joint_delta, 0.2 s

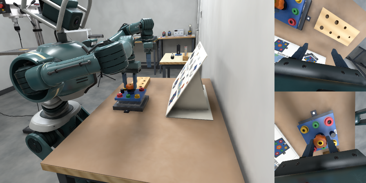R joints 102 2 -86 104 -77 91 -162, 301 78 101, -1 0 -100, -100 9 1, 40. L joints 134 63 -112 120 -65 96 -111, 358 269 168, 0 0 -100, -26 97 0, 80. Torso joints 278. Base. Camera 570 -701 395, -27 89 -37, 96 26 -7

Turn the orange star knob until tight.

R523502480499518476722490 L500500500500500500499500 B500500500
